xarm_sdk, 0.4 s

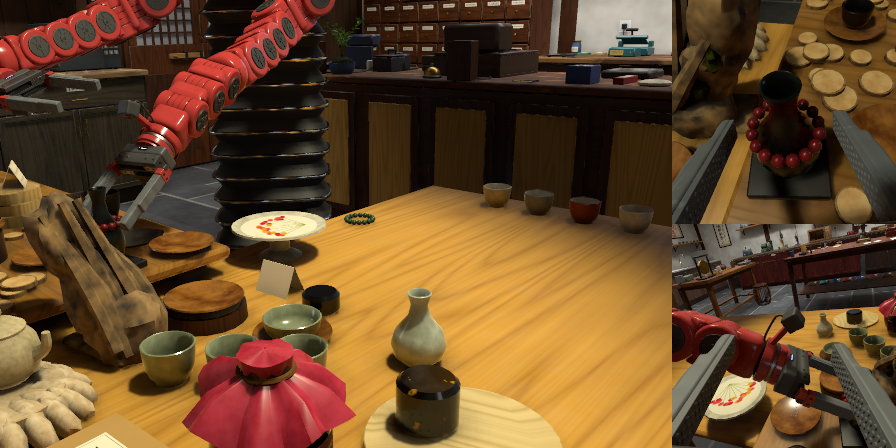R 649 -260 299, 40 91 -7, 87 -41 -29, 80. L 780 -193 131, 73 -40 -55, -47 -88 0, 80. Camera 1701 120 393, -96 3 -29, 4 100 -2
right.set_servo_cartesian([649.4, -260.2, 299.1, -103.8, -72.9, -10.8])
right.set_gripper_position(850)
left.set_servo_cartesian([780.5, -193.1, 131.4, 179.5, -56.3, -27.9])
left.set_gripper_position(849)

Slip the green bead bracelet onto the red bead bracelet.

right.set_servo_cartesian([649.3, -260.4, 299.1, -103.9, -73.0, -10.6])
left.set_servo_cartesian([773.0, -187.9, 170.8, 179.8, -56.3, -28.1])
